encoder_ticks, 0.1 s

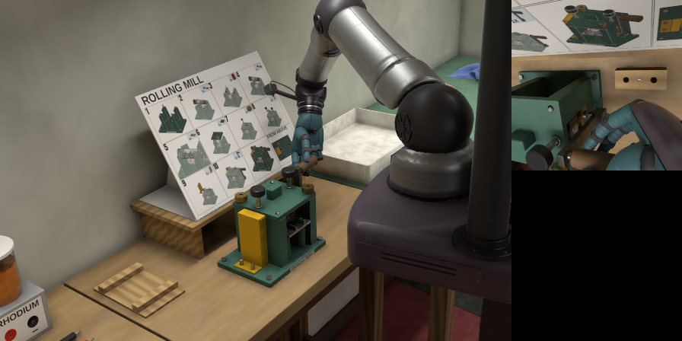R joints 41 73 -11 53 24 94 -6, 430 -280 170, -52 82 -24, 32 -8 -95, 16, tips 16 31 124, 24 62 125, 6 62 125, -10 43 56, -22 42 51. Torso joints 859. Camera -195 950 798, 48 -77 -42, -86 -50 -6
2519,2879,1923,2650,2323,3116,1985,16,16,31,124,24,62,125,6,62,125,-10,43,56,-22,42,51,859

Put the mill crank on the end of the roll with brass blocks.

2514,2872,1924,2665,2325,3110,1986,2,17,52,117,22,49,121,6,51,120,-10,43,56,-21,41,51,859
